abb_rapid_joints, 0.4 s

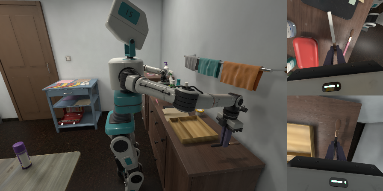R joints 82 52 -93 71 -92 79 -159, 541 -392 75, 1 0 -100, -2 -100 0, 11. L joints 69 73 -82 104 -99 80 -36, 419 393 71, 1 0 -100, -93 -38 0, 13. Torso joints 395. Base. Camera 32 -932 588, 12 93 -35, 99 -14 -2
T_ROB_R: MoveAbsJ [82.1,51.9,-93.4,71.4,-91.8,79.0,-159.2], vmax, fine, tool0;
T_ROB_R: g_MoveTo 10.9;
T_ROB_L: MoveAbsJ [69.3,72.6,-81.6,103.9,-98.8,80.1,-36.3], vmax, fine, tool0;
T_ROB_L: g_MoveTo 12.7;
Set_torso [395.1];
Set_base [0.0,0.0,0.0];

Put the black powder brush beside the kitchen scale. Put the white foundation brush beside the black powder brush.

T_ROB_R: MoveAbsJ [85.4,52.9,-93.7,80.9,-91.6,82.4,-151.3], vmax, fine, tool0;
T_ROB_R: g_MoveTo 0.0;
T_ROB_L: MoveAbsJ [73.1,69.9,-83.8,108.2,-98.8,82.4,-16.0], vmax, fine, tool0;
T_ROB_L: g_MoveTo 0.3;
Set_torso [396.0];
Set_base [-0.1,0.0,0.0];
